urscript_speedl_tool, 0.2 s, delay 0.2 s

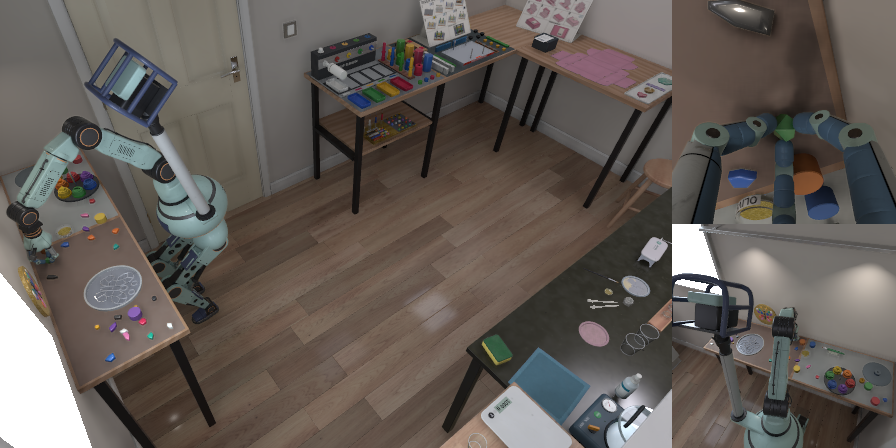R -1108 1389 1159, -10 99 3, -96 -10 26, 19, tips 0 -16 147, 15 9 146, -15 9 146. Base. Camera 1411, 1 71 70, 100 -1 0

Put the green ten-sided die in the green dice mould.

speedl(in_tool([-0.034, 0.022, -0.090, 0.01, -0.01, 0.23]), a=5)
rq_move(248)
set_thumb([0.000, 0.000, 0.000])
set_index([0.000, 0.000, 0.000])
set_middle([0.000, 0.000, 0.000])
set_base([0.000, 0.000, 0.00])
